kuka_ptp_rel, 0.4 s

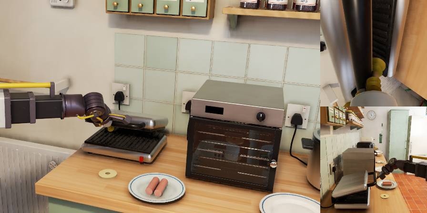R joints 94 87 48 63 40 -59 -165, 109 -688 146, 52 -52 -68, -64 30 -71, 40. Torso joints 715. Camera -1077 -230 638, 83 -46 -30, -47 -88 4

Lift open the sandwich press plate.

PTP_REL {A1 -1.07, A2 3.49, A3 4.4, A4 4.2, A5 2.23, A6 0.46, A7 1.36}
